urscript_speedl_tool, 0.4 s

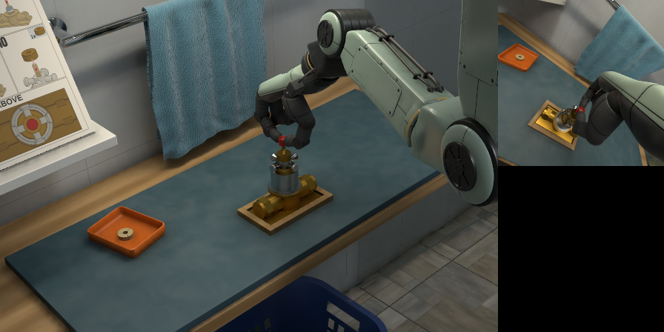R 24 666 1134, 0 100 0, -66 0 75, 2, tips 22 40 128, 25 69 131, 8 54 76, -13 51 68. Camera 814, -3 53 85, 100 6 0

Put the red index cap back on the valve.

speedl(in_tool([-0.002, 0.001, 0.012, 0.00, 0.00, 0.00]), a=5)
rq_move(255)
set_thumb([0.000, 0.000, 0.000])
set_index([0.000, 0.000, 0.000])
set_middle([0.000, 0.000, 0.000])
set_ring([0.000, 0.000, 0.000])
